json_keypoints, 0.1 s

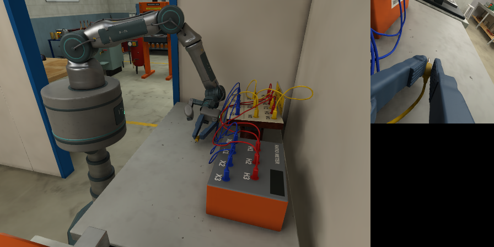R 530 -201 46, -37 -83 -42, -93 36 11, 11. Base. Camera 503 -1032 532, -2 89 -46, 100 1 -2
{"arm": {"points": [574.9, -101.7, 96.9, 544.5, -206.6, 44.6, 515.5, -195.2, 48.0]}, "base": [0.0, 0.0, 0.000]}

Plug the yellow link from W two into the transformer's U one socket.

{"arm": {"points": [573.8, -100.0, 159.0, 536.8, -197.1, 98.3, 518.9, -188.1, 98.1]}, "base": [0.2, 0.0, 0.000]}
